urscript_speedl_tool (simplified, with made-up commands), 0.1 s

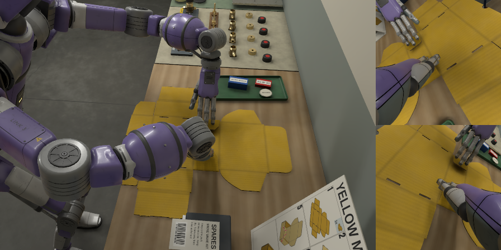R 22 782 565, -6 95 -30, 24 30 92, 30, tips 55 104 74, 27 144 97, 4 154 101, -18 145 97. L 63 771 884, 3 94 33, 7 -33 94, 32, tips 55 -104 75, 27 -143 96, 4 -159 95, -18 -145 97. Base. Camera 813, 1 71 70, 100 -1 0

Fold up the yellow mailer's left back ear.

right: speedl(in_tool([0.027, -0.050, -0.072, 0.05, 0.01, -0.02]), a=5)
right: rq_move(195)
right: set_thumb([0.000, 0.000, 0.000])
right: set_index([0.000, 0.000, 0.000])
right: set_middle([0.000, 0.000, 0.000])
right: set_ring([0.000, 0.000, 0.000])
left: speedl(in_tool([0.033, 0.043, -0.046, -0.15, -0.03, -0.01]), a=5)
left: rq_move(172)
left: set_thumb([0.000, 0.000, 0.000])
left: set_index([0.000, 0.000, 0.000])
left: set_middle([-0.003, 0.020, 0.025])
left: set_ring([0.000, 0.000, 0.000])
set_base([0.000, 0.000, 0.00])
